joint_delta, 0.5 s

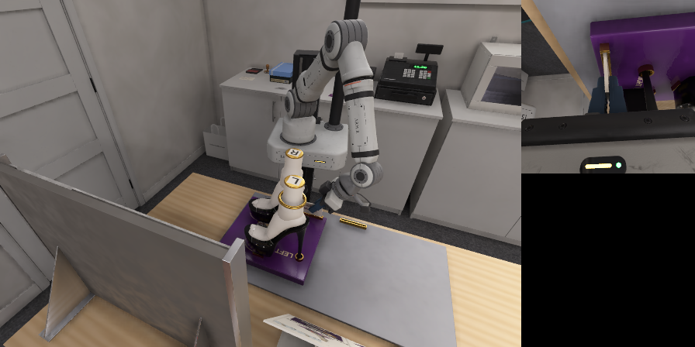R joints -30 39 110 -32 60 153, 475 119 72, -10 -58 -81, 99 -16 0, 3. Torso joints 594. Base. Camera 1154 132 702, -77 -22 -59, -26 96 -2

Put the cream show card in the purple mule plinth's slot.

R491522488489517519497 B500500500
